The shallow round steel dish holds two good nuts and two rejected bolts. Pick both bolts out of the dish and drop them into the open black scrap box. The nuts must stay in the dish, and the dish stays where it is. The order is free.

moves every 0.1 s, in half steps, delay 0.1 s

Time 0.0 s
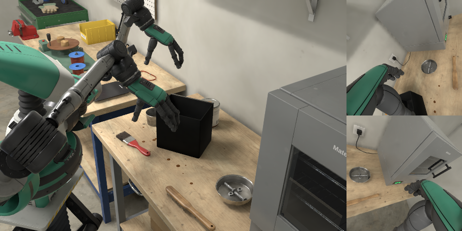C531 R486639472500600500598500478096t515488623i521606624m504606625r487607622l472604602e432605397 L490632556500600500403500523096t515512623i521394624m504394625r487393622l472396602e436651602

hold
Lm500502500
Li498500500m500519499r500511501l500502501
Li496500500m500544485r500542494l502524507
Li495500500m501556462r502564467l506554496
Lm502542456r503552448l507562468
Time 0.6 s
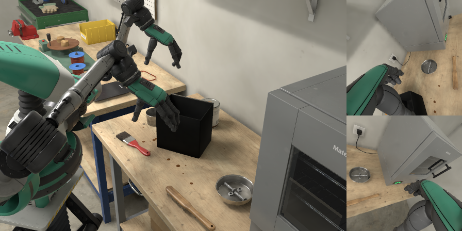C531 R486639472500600500598500478096t515488623i521606624m504606625r487607622l472604602e432605397 L490632556500600500403500523087t515512623i518395624m504427618r487421620l473410608e436651602

Li498500500m502519468r502525456l504539454
Lm501504487l502512463
Lm501501494r500500495l500499483
Li500501500m500500495r500499495l501499494
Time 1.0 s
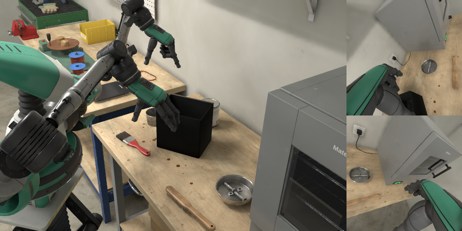C531 R486639472500600500598500478096t515488623i521606624m504606625r487607622l472604602e432605397 L490632556500600500403500523072t515512623i516395624m506456579r490461571l478461563e436651602

L511512493502494501500t500494501i500506501
L528532484504486500500t500489501i500511501
L548556472506478501500t500488501i499515498
L563572467506476501500t500489499i499514492
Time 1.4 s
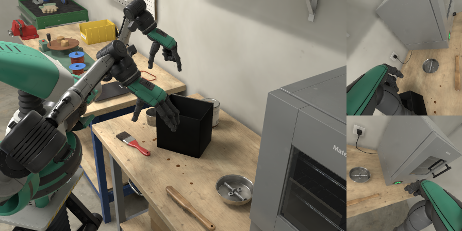C531 R486639472500600500598500478096t515488623i521606624m504606625r487607622l472604602e432605397 L492635554500600501402500518063t515507624i516401625m506456574r490460567l479461560e437652601

L570584462506476501500t500489493i500513485
L570588462507476500500t500487486i501511485
L567590463509476501500t501489484i502510490
L567590464507476500500t501491488i502509496
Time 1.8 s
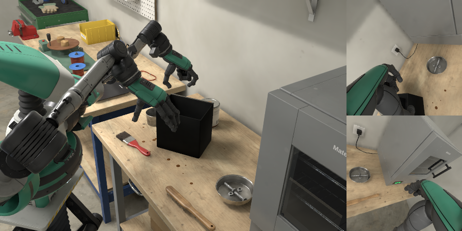C531 R486639472500600500598500478096t515488623i521606624m504606625r487607622l472604602e432605397 L507654547498600507400498500034t516488615i516422609m506456574r490460567l479461560e443655599

L565594463506476501500t501490494i501503499
L564594465506476501500t500497498i500503500
L563596467507476500500t500496499
L562596469507476500500t500498500
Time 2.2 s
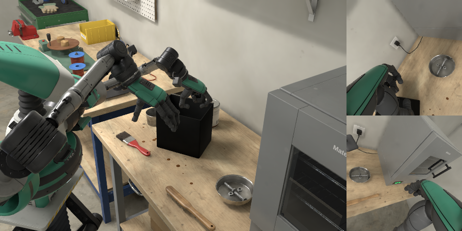C531 R486639472500600500598500478096t515488623i521606624m504606625r487607622l472604602e432605397 L520673540495599511402496483023t517480606i517428607m506456574r490460567l479461560e453663593

L560598468507476500500t500497500
L557598468509476501500t500497499i501505499m500500499r500500498l500500499
L557600468509476501500t500499500i500500501m500500501r500500499l500501500
L556602470506474501500t500497499i500504499m500500499r500500499l500500499e537536447
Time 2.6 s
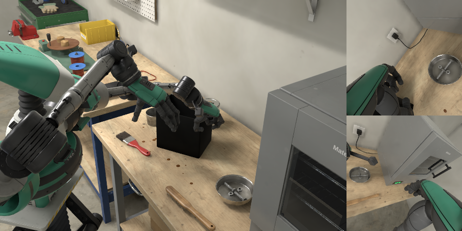C531 R486639472500600500598500478096t515488623i521606624m504606625r487607622l472604602e432605397 L531693534492598516406497467018t516476606i517431607m506456574r490460566l479461559e462671584

L555604472506474501500t500501501i499498501m500500501r500500501l500500501e535534444
L553602472507476500500e532534440
L551604472507476500500
L549606475507476500500i500499500
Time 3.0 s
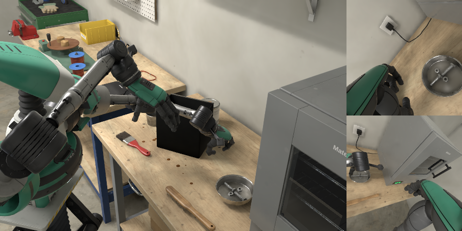C531 R486639472500600500598500478096t515488623i521606624m504606625r487607622l472604602e432605397 L542714529488597519413498451018t516476606i517430608m506457575r490460566l479461560e470679572

L542602478506480501500
L535592483504488500500
L526574487501494498500
L516556493
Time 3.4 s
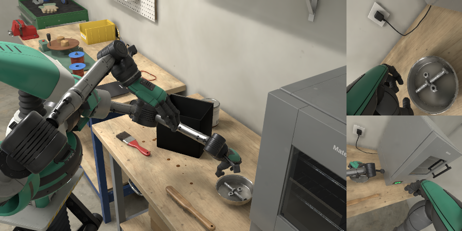C531 R486639471500600500598500478096t515488623i521606624m504606625r487607622l472604602e432605397 L550733524484596521419500442019t516477607i517430608m506456575r490460567l478461560e474685559

L506534497
L502516501
hold
hold
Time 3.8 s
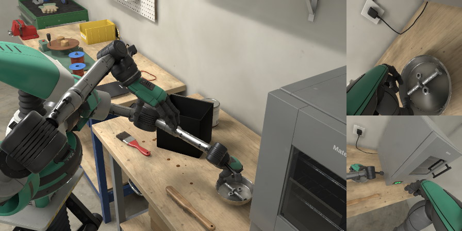C531 R486639472500600500598500478096t515488623i521606624m504606625r487607622l472604602e432605397 L551740524485597521419500441019t516477607i517430608m506456575r490460567l478461560e474688555

hold
Lt501497500i501504500
L502504501t500497499i500503499m500500499r500500499
L502508501t501489497i501510496m500500497r500500497l500500498
L502510501500502500500t500497500i500502500m500500499r500500499l501500500
L503510502t501495498i501507498m500500499r500500499l501500499
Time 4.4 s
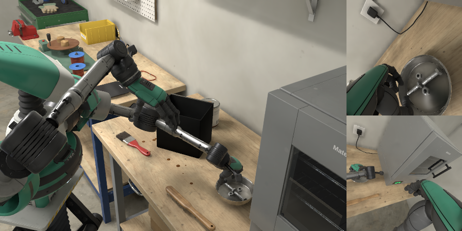C531 R486639472500600500598500478096t515488623i521606624m504606625r487607622l472604602e432605397 L551741524485597521419500441013t517473606i517434607m506457574r490460566l478461559e474688555

L502510504t500504501i499498502m500500502r500500501l500500501
L502512504500502500500t500499499i500503499m500500501l500500499
L503510502t500502502i499497502r500500501l500500501
L503510502t500501501
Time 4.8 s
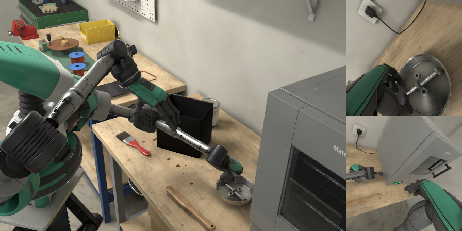C531 R486639472500600500598500478096t515488623i521606624m504606625r487607622l472604602e432605397 L552743525485597521418500442009t517471605i518437607m506457574r490460565l479461559e474689555

L502510501
L502512501500502500500
L503510502i500499500
L503510502
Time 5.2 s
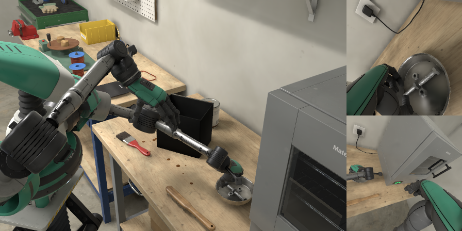C531 R486639471500600500598500478096t515488623i521606624m504606625r487607622l472604602e432605397 L552745525485597521418500443011t517472606i517435608m506457574r490460566l479461560e473690555

L502510501
L500512500
L500510500
L500510500e503496499
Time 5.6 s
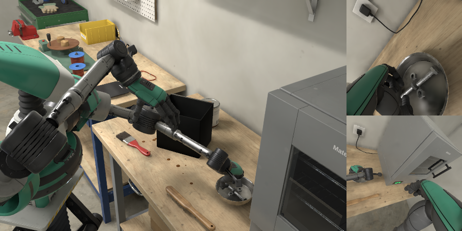C531 R486639472500600500598500478096t515488623i521606624m504606625r487607622l472604602e432605397 L553747525485597521418500443011t517472606i517434608m506457574r490460566l479461560e473690554

L500510500
L501510503500500500500
L500512500
L500512500
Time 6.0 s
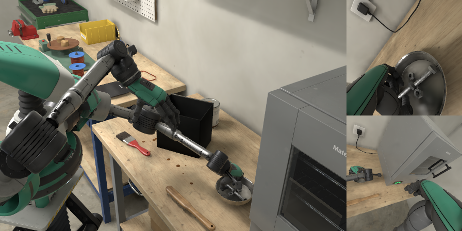C531 R486639472500600500598500478096t515488623i521606624m504606625r487607622l472604602e432605397 L553749525485597521418500443011t517472606i517434608m506457574r490460566l479461560e473690554

L500510500
L500510500
L500510500
L500498500
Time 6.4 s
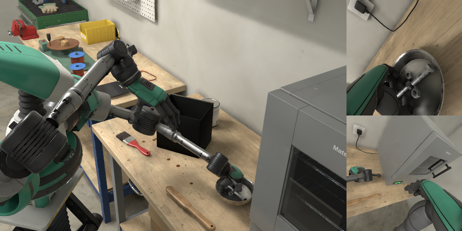C531 R486639472500600500598500478096t515488623i521606624m504606625r487607622l472604602e432605397 L553752526485597521418500443011t517472606i518434608m506457574r490460566l479461560e473691553

L498498499
hold
hold
hold
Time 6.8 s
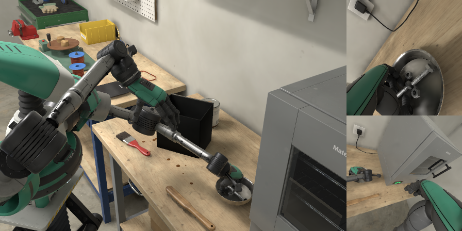C531 R486639472500600500598500478096t515488623i521606624m504606625r487607622l472604602e432605397 L553752525485597521418500443011t517472606i518434608m506457574r490460566l479461560e473691554

hold
L501498503
L500498504t500497500i500503500
Lt500495500i500505500
hold
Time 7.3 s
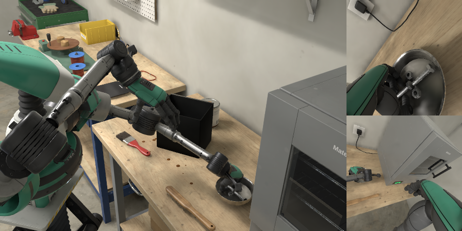C531 R486639471500600500598500478096t515488623i521606624m504606625r487607622l472604602e432605397 L553752526485597521418500443011t517471606i517435608m506457574r490460566l479461560e473691554

Li501505500
Li501505500
Lt500499500i501505500
Lt500498500i500505500
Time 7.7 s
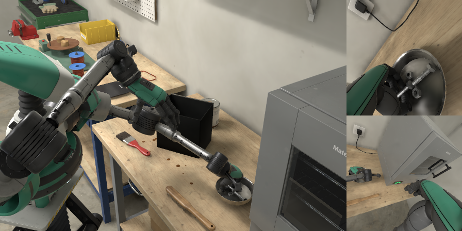C531 R486639471500600500598500478096t515488623i521606624m504606625r487607622l472604602e432605397 L553752526485597521418500443003t517467606i519442608m506457574r490460566l479461560e473691554

Lt500497500i500505500
Lt500501500i500501500
L500500500t501499499i501502498r500500499l500500499
Lt501496497i501504496m500500497r500500497l501500497
Li501504497
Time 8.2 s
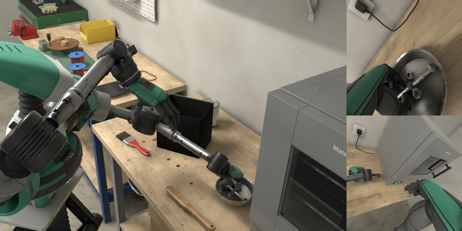C531 R486639472500600500598500478096t515488623i521606624m504606625r487607622l472604602e432605397 L553751526485597521418500443001t517466607i519444608m506457574r490460566l479461560e473691554

L500498500t500495498i500504498m500500497r500500497
L500490500m500500497r500500497l501500497
L500476500m500500497
L499456502i501505498m500500497r500500497
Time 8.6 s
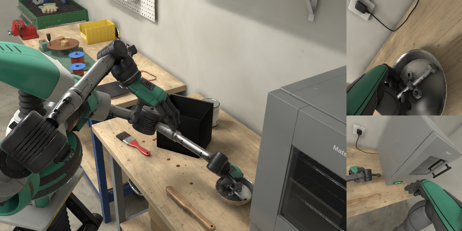C531 R486639472500600500598500478096t515488623i521606624m504606625r487607622l472604602e432605397 L553751526485597521417500444000t518465606i519445608m506457570r490460562l479461556e473691554

L499438502m500500497r500500497l500500498
L500418500
L498412499m500500497r500499497l500500498
L498438499
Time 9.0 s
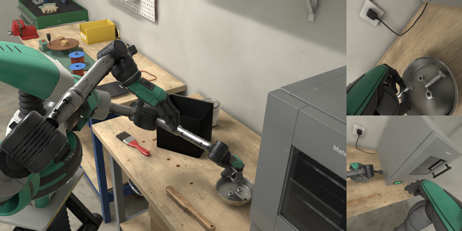C531 R486639472500600500598500478096t515488623i521606624m504606625r487607622l472604602e432605397 L553737526486597521418500443000t518465606i519445608m506457566r490460559l479461553e474687556

L498476499
Lm500499498r499499499l500499499
hold
hold
L495472509m500499499r500498499l500499499
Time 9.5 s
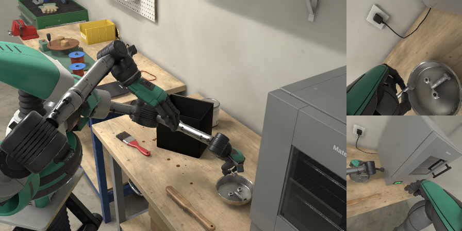C531 R486639472500600500598500478096t515488623i521606624m504606625r487607622l472604602e432605397 L553732526485597521418500443000t518465606i519445608m506456563r490459557l479460552e475685557

L488444521
L478418538e492468546
L469412554e484464560
L463408569e476462569
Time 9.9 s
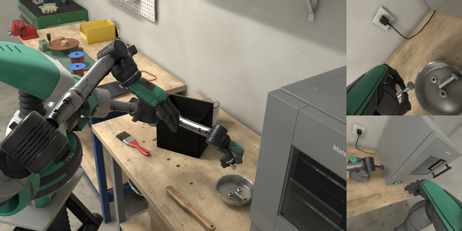C531 R486639471500600500598500478096t515488623i521606624m504606625r487607622l472604602e432605397 L551723530486597521418500443000t518465606i519445608m506455562r490457556l478459551e474682562

L458416577
L455422583
L453428586
L450438591
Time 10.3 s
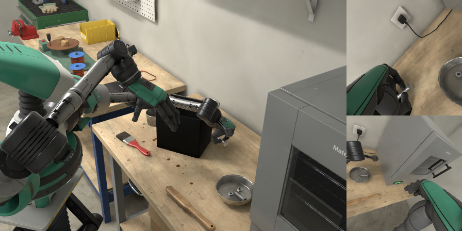C531 R486639472500600500598500478096t515488623i521606624m504606625r487607622l472604602e432605397 L543706544486597521418500443000t518465606i519445608m506455562r490457556l478459551e468675576

L448448595
L446458598
L445466600
L443480603
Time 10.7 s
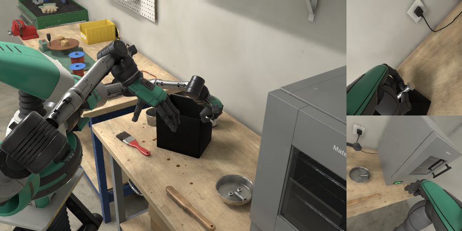C531 R486639472500600500598500478096t515488623i521606624m504606625r487607622l472604602e432605397 L533695563486597521418500443000t518465606i519445608m506455562r490457556l478459551e455668591

L443492603
L443508603
L445520600
L451528590
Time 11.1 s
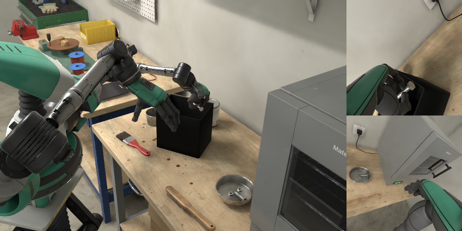C531 R486639472500600500598500478096t515488623i521606624m504606625r487607622l472604602e432605397 L522693584486597521418500443000t518465606i519445608m506455562r490457556l478459551e435655602

L459532576e429454508
L470530557e450474503
L480524539e468482500
L488514521
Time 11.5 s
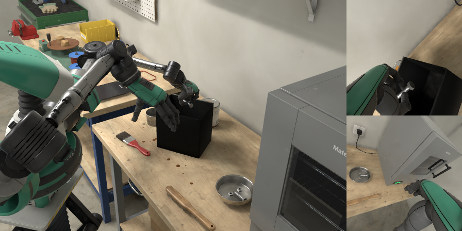C531 R486638472500600500598500478096t515488623i521606624m504606625r487607622l472604602e432605397 L513698598485597521418500443000t518465606i519445608m506455562r490457556l478459551e419645605

L496504507
hold
hold
hold
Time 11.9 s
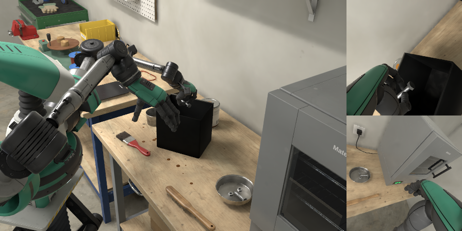C531 R486639472500600500598500478096t515488623i521606624m504606625r487607622l472604602e432605397 L511700602485597521418500443000t518465606i519445608m506455562r490457556l478459551e417643604

Lt500498499i500502499
Lt500499500i500501500
Lt500501500i500499500
Lt500502500i500498500
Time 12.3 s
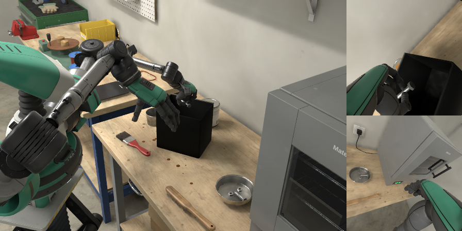C531 R486639472500600500598500478096t515488623i521606624m504606625r487607622l472604602e432605397 L511700602485597521418500443001t517465606i519445608m506455562r490457556l478459551e417643604

Lt500503500i500497499
Lt500504501i499493500m500501505r500502503l501502502
Lt500502500m500501506r500502506l501502505
Lm500500506r500502506l500501504
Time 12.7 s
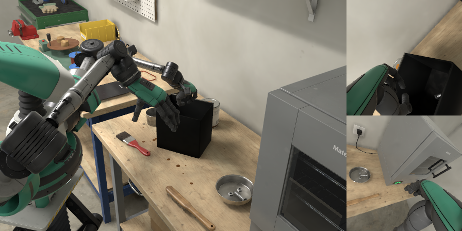C531 R486639472500600500598500478096t515488623i521606624m504606625r487607622l472604602e432605397 L511700602485597521418500443006t517469607i518440608m506456565r490459557l478460552e417643604

Lm500500506r500500503l500500503
Lm500500505r500500502l500500502
L506494490498502499500t500506501i500495500m500500502r500500502
L517482470495502497500t499508500i499492499m500500502l500500502
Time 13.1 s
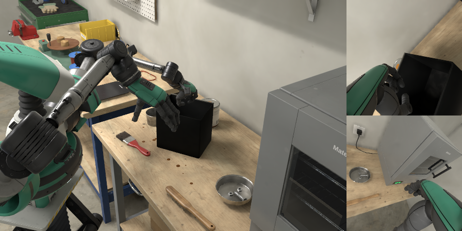C531 R486639472500600500598500478096t515488623i521606624m504606625r487607622l472604602e432605397 L511700602485597521418500443008t517469606i518437608m506456572r490459562l478461556e417643604

L530478443493502496500r500500502
L542480423491502495500m500501502r500500502l501500502
L550492409491504495500t500501500i500499500r500500502
L552502405491502495500
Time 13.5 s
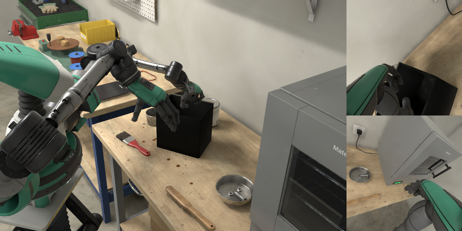C531 R486639472500600500598500478096t515488623i521606624m504606625r487607622l472604602e432605397 L518697590489598516417500445019t517477606i517429607m506456574r490460565l479461558e423647604

L550514404492502493500l500500501
L549522406491502492500
L549528406491504492500
L550532409491502495500
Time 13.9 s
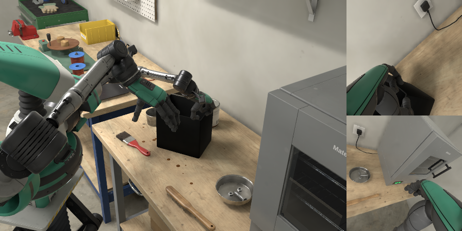C531 R486639472500600500598500478096t515488623i521606624m504606625r487607622l472604602e432605397 L529700570493599510416500446019t517477606i517429607m506457574r490460566l479461559e439659601

L549536410491502495500
L549540410491502495500
L548542412491504492500e555538453
L547546414491504492500
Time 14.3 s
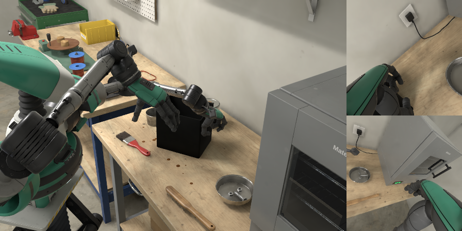C531 R486639472500600500598500478096t515488623i521606624m504606625r487607622l472604602e432605397 L539708552496600504415499448019t517477606i517429607m506457574r490460566l479461559e452670592

L546548416491502492500
L544552415491502492500
L545554417492502493500
L544558419494502494500
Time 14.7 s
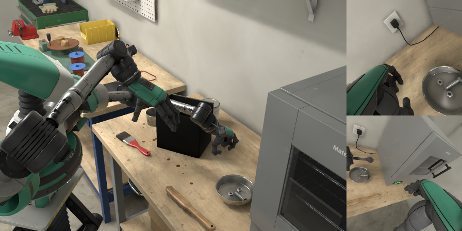C531 R486639472500600500598500478096t515488623i521606624m504606625r487607622l472604602e432605397 L548718535501600498414500449019t517477606i517429607m506457574r490460566l479461559e462678581

L543562421
L542566423
L537568431
L530566443
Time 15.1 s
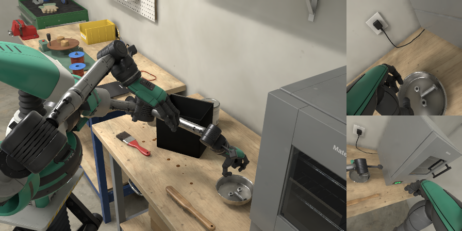C531 R486639472500600500598500478096t515488623i521606624m504606625r487607622l472604602e432605397 L557731519502600496413500450019t517477606i517429607m506457574r490460566l479461559e470685567

L521560464e512514459
L509550484
L503532499
L499516502
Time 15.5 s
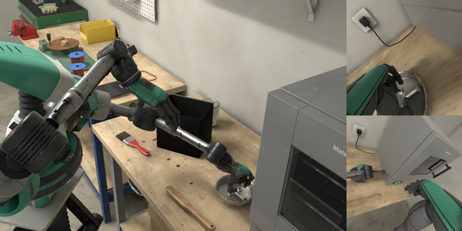C531 R486639471500600500598500478096t515488623i521606624m504606625r487607622l472604602e432605397 L560743512502600496414500450019t517477606i517429607m506457574r490460566l479461559e473689557

hold
hold
hold
L504516500500502500500t500495500i500505500
L507534500
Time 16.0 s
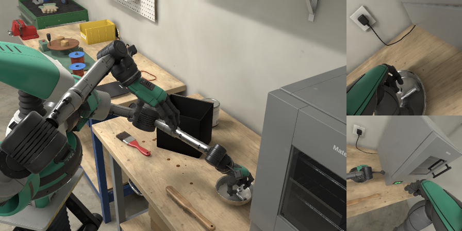C531 R486639471500600500598500478096t515488623i521606624m504606625r487607622l472604602e432605397 L561744512503600496413500450019t517477606i517430607m506457574r490460566l479461559e473689557

L505540499497502501500t500499500i500501500
L503530499497502501500t500498499i500501499m500500499r500500499l500500499
L500520500t500501500i500501500m500500501r500500501l501500500
L500512500t500501500i500501500r500500501
